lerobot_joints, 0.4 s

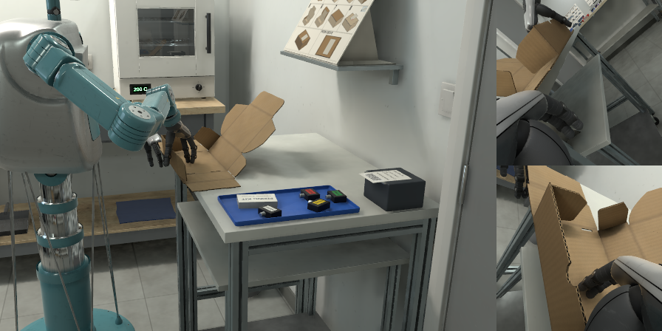R joints 55 41 -73 123 42 -76 32, 384 -102 945, -6 -17 -98, 71 69 -16, 94, tips 15 -8 124, 21 102 125, 4 102 125. L joints -6 52 -21 109 86 -40 -63, 335 221 839, 15 -21 -97, -39 89 -25, 75, tips 15 -2 125, 21 -92 125, 4 -92 126. Torso joints 383. Base. Camera 226 -1705 1442, 22 93 -30, 97 -23 1
{"right_j1.pos": 55.3, "right_j2.pos": 40.5, "right_j3.pos": -73.0, "right_j4.pos": 123.3, "right_j5.pos": 42.4, "right_j6.pos": -75.9, "right_j7.pos": 31.6, "right_grip.pos": 98, "right_thumb_x.pos": 15.0, "right_thumb_y.pos": -7.7, "right_thumb_z.pos": 124.0, "right_index_x.pos": 20.7, "right_index_y.pos": 101.7, "right_index_z.pos": 125.4, "right_middle_x.pos": 4.2, "right_middle_y.pos": 101.6, "right_middle_z.pos": 125.0, "left_j1.pos": -6.2, "left_j2.pos": 52.0, "left_j3.pos": -21.5, "left_j4.pos": 109.0, "left_j5.pos": 86.2, "left_j6.pos": -39.6, "left_j7.pos": -63.3, "left_grip.pos": 78, "left_thumb_x.pos": 15.2, "left_thumb_y.pos": -1.9, "left_thumb_z.pos": 124.9, "left_index_x.pos": 21.5, "left_index_y.pos": -92.1, "left_index_z.pos": 125.5, "left_middle_x.pos": 3.7, "left_middle_y.pos": -91.9, "left_middle_z.pos": 125.6, "t1.pos": 383.0, "forward.pos": 0.0, "left.pos": 0.0, "turn_left.pos": 0.0}

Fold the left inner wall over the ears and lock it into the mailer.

{"right_j1.pos": 55.3, "right_j2.pos": 39.9, "right_j3.pos": -73.7, "right_j4.pos": 121.3, "right_j5.pos": 43.9, "right_j6.pos": -76.4, "right_j7.pos": 30.6, "right_grip.pos": 99, "right_thumb_x.pos": 13.7, "right_thumb_y.pos": -7.1, "right_thumb_z.pos": 124.1, "right_index_x.pos": 20.7, "right_index_y.pos": 101.6, "right_index_z.pos": 125.4, "right_middle_x.pos": 4.3, "right_middle_y.pos": 103.5, "right_middle_z.pos": 127.0, "left_j1.pos": -2.4, "left_j2.pos": 58.4, "left_j3.pos": -19.9, "left_j4.pos": 119.7, "left_j5.pos": 82.1, "left_j6.pos": -45.1, "left_j7.pos": -48.7, "left_grip.pos": 78, "left_thumb_x.pos": 15.3, "left_thumb_y.pos": -1.9, "left_thumb_z.pos": 124.9, "left_index_x.pos": 20.9, "left_index_y.pos": -91.8, "left_index_z.pos": 125.2, "left_middle_x.pos": 3.7, "left_middle_y.pos": -91.8, "left_middle_z.pos": 125.7, "t1.pos": 382.5, "forward.pos": 0.0, "left.pos": 0.0, "turn_left.pos": 0.0}
